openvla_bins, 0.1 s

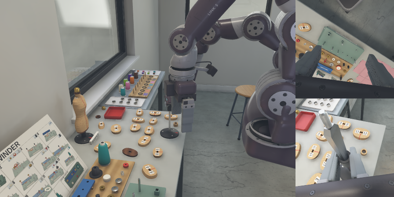R 114 27 1341, -21 29 93, 96 -13 26, 23. L 95 56 730, 3 91 41, 16 40 -90, 94. Base. Camera 756, -3 -91 -41

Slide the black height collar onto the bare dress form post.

129 145 136 128 128 128 1 128 128 128 128 128 128 255 128 128 128
